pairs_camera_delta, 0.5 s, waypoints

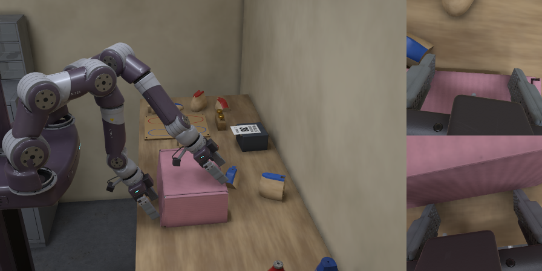R -166 235 1510, 46 76 47, 13 47 -88, 94. L 61 116 1493, 63 66 40, 4 49 -87, 94. Base. Camera 949, 0 -88 -47

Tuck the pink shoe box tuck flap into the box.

R: position x=+0 y=+1 z=+0 | L: position x=+26 y=+18 z=+9 rotation rx=+0.1 ry=-5.4 rz=-1.3 | base forward=+0 left=+0 turn_left=+0.0
